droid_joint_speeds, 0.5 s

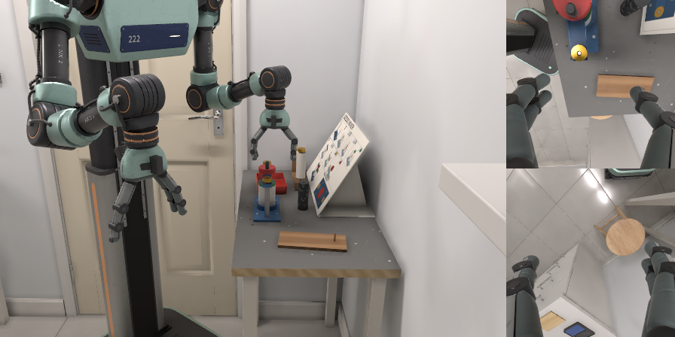R joints 18 20 97 21 -114 -88, 493 -348 292, 0 0 -100, 0 100 0, 126, tips 0 -75 146, 12 74 147, -12 74 147. L joints -11 3 123 4 -112 -147, 343 245 237, 0 0 -100, 86 52 -1, 99, tips 0 59 146, 12 -57 147, -12 -58 147. Torso joints 932. Base. Camera 1135 -818 672, -60 73 -34, 77 64 0

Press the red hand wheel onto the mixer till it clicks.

[0.00, 0.01, -0.01, 0.01, 0.00, 0.00, 0.00, 0.000, 0.000, 0.000, 0.000, 0.000, 0.000, 0.000, 0.000, 0.000, 0.08, -0.16, -0.07, -0.17, -0.01, -0.09, 0.20, 0.000, 0.000, 0.000, 0.000, 0.000, 0.000, 0.000, 0.000, 0.000, 0.000, 0.000, 0.000, 0.000]
